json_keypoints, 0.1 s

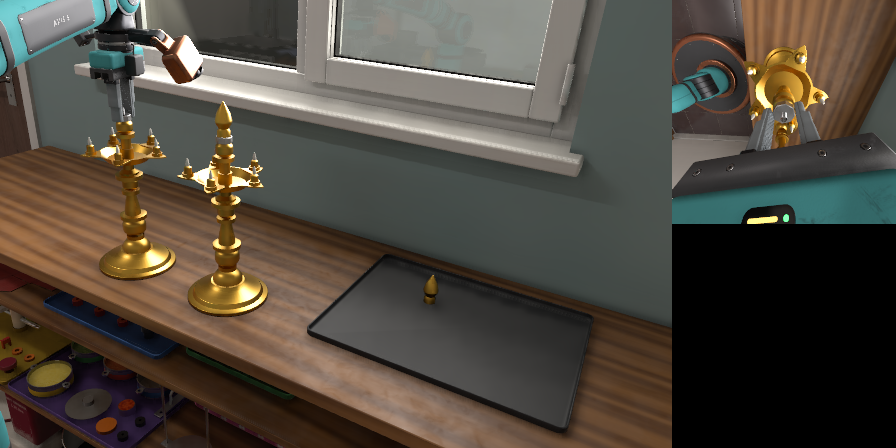R 545 -34 332, 0 0 -100, 100 -8 0, 30. Base. Camera -473 -572 622, 90 9 -42, 13 -99 6
{"arm": {"points": [544.7, -34.3, 452.1, 519.7, -31.9, 332.1, 569.9, -36.2, 332.1]}, "base": [0.0, 0.0, 0.000]}

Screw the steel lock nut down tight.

{"arm": {"points": [544.6, -34.3, 452.0, 534.4, -33.2, 332.0, 555.3, -34.8, 332.0]}, "base": [0.0, 0.1, 0.000]}
